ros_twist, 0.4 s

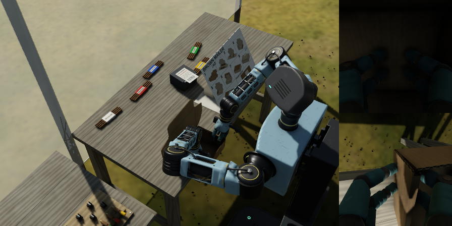R 383 -137 31, 6 26 -96, -4 96 26, 13, tips 18 -3 129, 19 26 130, -19 25 130, -19 -3 129. L 422 36 17, 0 0 -100, 0 100 0, 30, tips 19 23 131, 19 -23 131, -19 -23 131, -19 23 131. Base. Camera -124 867 1495, 42 -52 -75, -81 -58 -6

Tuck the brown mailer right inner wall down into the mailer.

right_twist: {linear: {x: 0.000, y: -0.002, z: 0.007}, angular: {x: 0.00, y: 0.00, z: 0.00}}
right_gripper: {position: 0.000}
right_thumb: {thumb_x: 0.000, thumb_y: 0.002, thumb_z: -0.002}
right_index: {index_x: 0.000, index_y: 0.006, index_z: 0.004}
right_middle: {middle_x: 0.000, middle_y: 0.005, middle_z: 0.004}
right_ring: {ring_x: 0.000, ring_y: 0.002, ring_z: -0.003}
left_twist: {linear: {x: 0.000, y: -0.001, z: 0.000}, angular: {x: 0.00, y: 0.00, z: 0.00}}
left_gripper: {position: 0.033}
left_thumb: {thumb_x: 0.000, thumb_y: 0.000, thumb_z: 0.000}
left_index: {index_x: 0.000, index_y: 0.000, index_z: 0.000}
left_middle: {middle_x: 0.000, middle_y: 0.000, middle_z: 0.000}
left_ring: {ring_x: 0.000, ring_y: 0.000, ring_z: 0.000}
cmd_vel: {linear: {x: 0.000, y: 0.000}, angular: {z: 0.000}}
